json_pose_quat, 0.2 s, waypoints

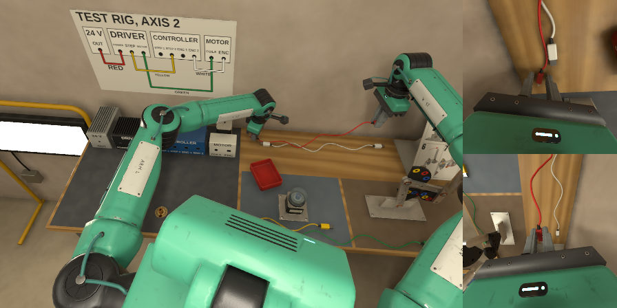R 754 -338 227, -1 0 -100, 94 34 -1, 12. L 777 47 24, 17 4 -98, -96 22 -16, 26. Base. Camera 5 5 863, 61 11 -79, 23 -97 4
{"right": {"position": [0.754, -0.338, 0.227], "rotation": [0.003, -0.576, -0.818, 0.003], "gripper": 0.012}, "left": {"position": [0.777, 0.047, 0.024], "rotation": [0.080, -0.622, 0.778, -0.040], "gripper": 0.026}, "base": [0.000, 0.000, 0.000]}

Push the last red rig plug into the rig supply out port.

{"right": {"position": [0.753, -0.338, 0.227], "rotation": [0.002, -0.580, -0.815, 0.002], "gripper": 0.000}, "left": {"position": [0.777, 0.047, 0.014], "rotation": [0.080, -0.627, 0.774, -0.044]}}
